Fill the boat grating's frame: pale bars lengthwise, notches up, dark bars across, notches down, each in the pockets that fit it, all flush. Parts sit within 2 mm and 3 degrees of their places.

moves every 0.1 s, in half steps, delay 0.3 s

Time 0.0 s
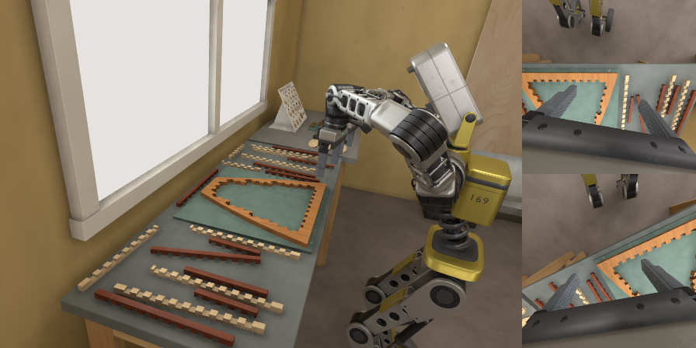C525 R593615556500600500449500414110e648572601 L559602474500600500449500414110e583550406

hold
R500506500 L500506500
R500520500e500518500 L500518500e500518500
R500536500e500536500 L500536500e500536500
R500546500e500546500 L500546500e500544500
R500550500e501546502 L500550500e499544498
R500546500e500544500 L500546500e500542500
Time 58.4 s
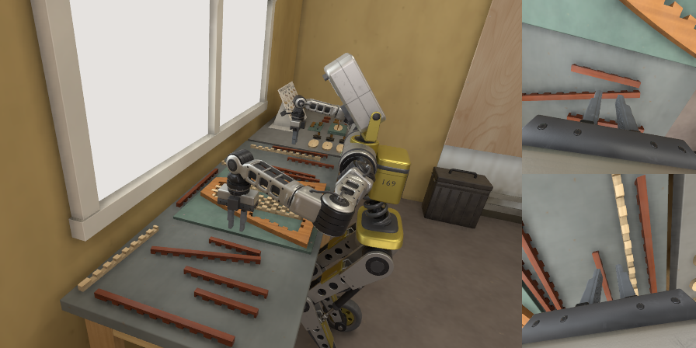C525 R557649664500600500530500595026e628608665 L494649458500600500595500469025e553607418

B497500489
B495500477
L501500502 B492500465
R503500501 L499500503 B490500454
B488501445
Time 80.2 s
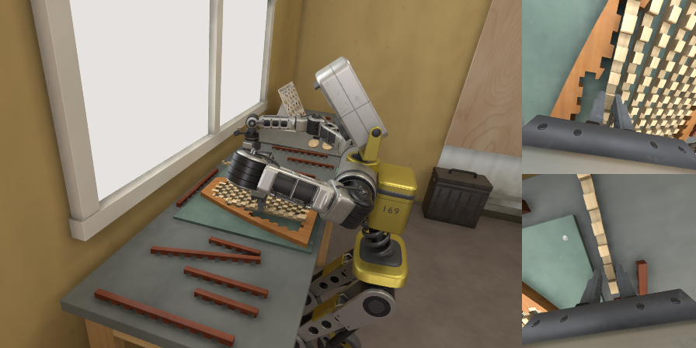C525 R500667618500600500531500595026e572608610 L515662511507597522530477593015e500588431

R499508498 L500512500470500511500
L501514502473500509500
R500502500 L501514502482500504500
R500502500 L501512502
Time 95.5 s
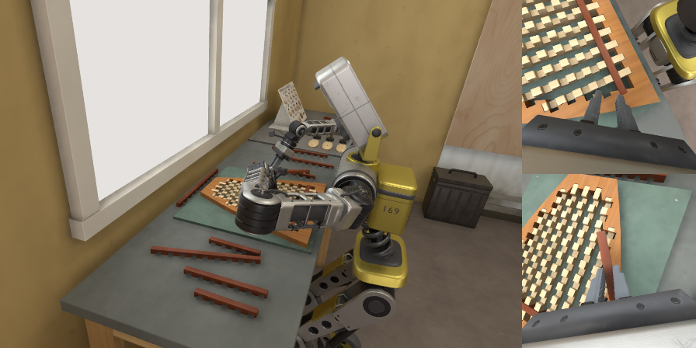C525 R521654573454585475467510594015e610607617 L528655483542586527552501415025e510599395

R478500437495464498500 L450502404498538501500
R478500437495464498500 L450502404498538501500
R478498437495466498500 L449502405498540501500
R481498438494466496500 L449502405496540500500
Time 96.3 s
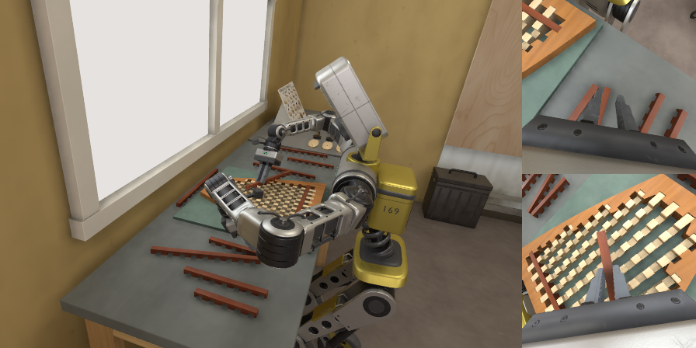C525 R512653547477584450426518565015e584603614 L508655445550586501501501400025e519604384

R486504449496470496500 L471512445496522502500
R489510459496474497500 L482514464498514501500
R493518472497482499500 L491510482
R495520485499490498500
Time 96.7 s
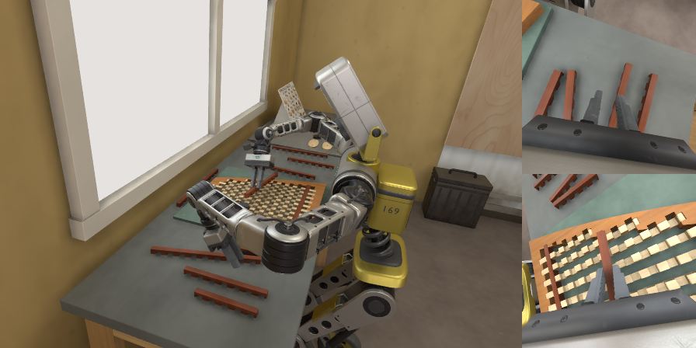C525 R508653534493583444412522543015e569603608 L498657427549587489476501403025e521605381

R499512494500496500500
R501504497
hold
hold
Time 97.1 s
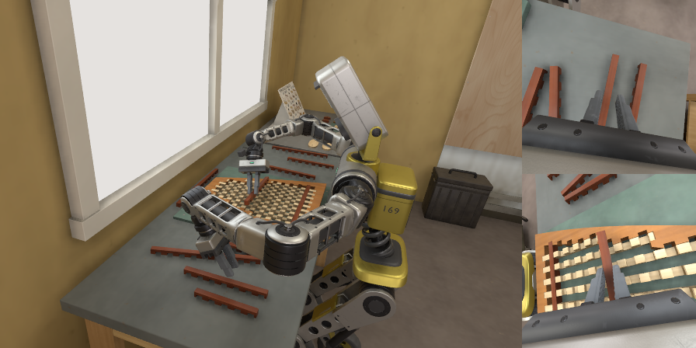C525 R506657527503581442407524529015e561606603 L495658422548587485470501405025e522605381

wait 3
R498508501 L500504500
R499516503 L500506500
R500516504 L498510501
R501508506502500499500 L498514501
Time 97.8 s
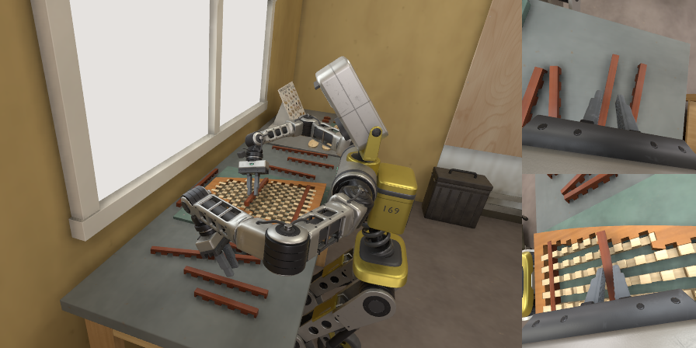C525 R506657527503582442407524529015e561606603 L495658422547587485470500405025e522605381

R501508506504500498500 L498516501500502500500
R499512503507500496500 L500518500
R498512501 L500520500
R496506500504500500500 L500520500
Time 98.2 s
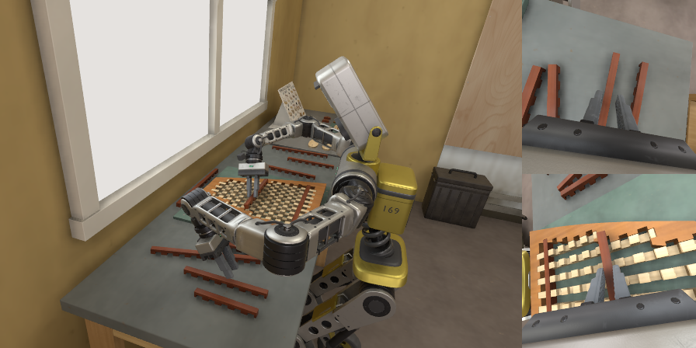C525 R506660528504582443407524529015e561607603 L495661422548587485470500405025e521606381

R494504501 L498518501
R492504502503500505500 L498516501
R492506502506500517500e510486506 L500514500
R495508503510500529500 L500512500
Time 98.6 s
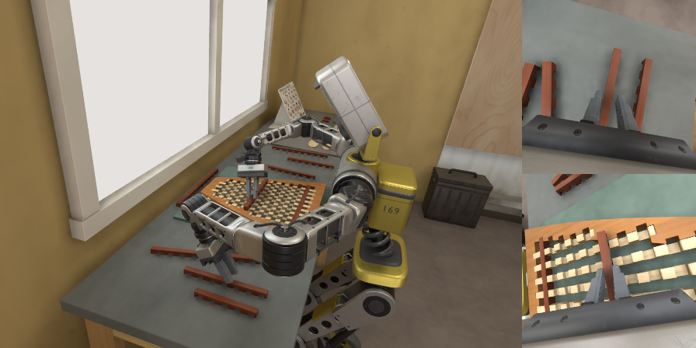C525 R505662528505584446408524530015e559607602 L495665422547587485469500405025e521607381

R496512502509500531500 L500508500
R498514501507500528500 L498506501
R498512501504500518500
R498510501
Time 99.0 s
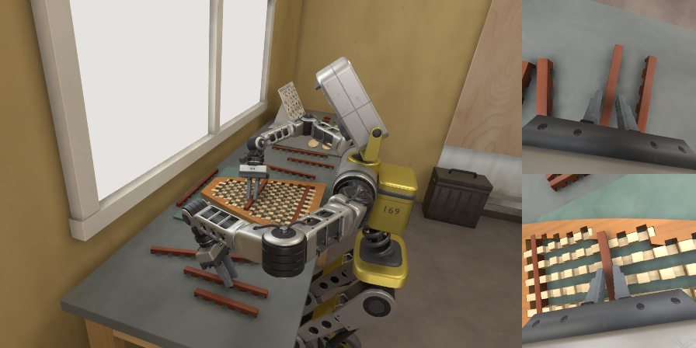C525 R505663528496586449406514530015e561605603 L495668422547587485469500405025e521608382

hold
R498504501
hold
hold
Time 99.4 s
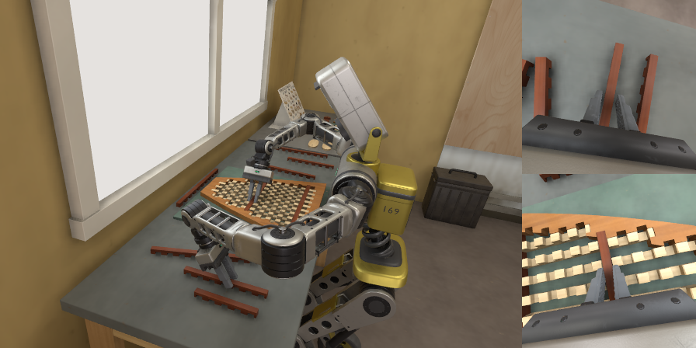C525 R506665528485587452405500531015e564605605 L495669422547587485469500405025e521608382

R498504501500500500510 L500500500499500498475
hold
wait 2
R500492500 L500488500
R501470502 L500466500
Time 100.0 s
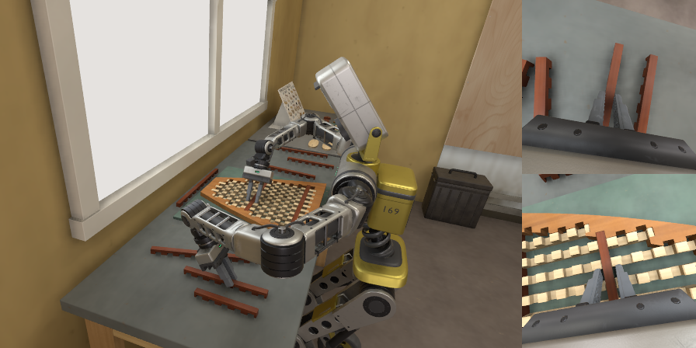C525 R505665528485586452405500531025e564605605 L495669422548586484469500405015e520608382

R507454514500508500500 L500446513498496501500e499480503
R518454536500520500500 L502436535498488501500e490474512
R524468557500530500500 L502446564496478500500
R528486566500534500500 L503466588496470500500
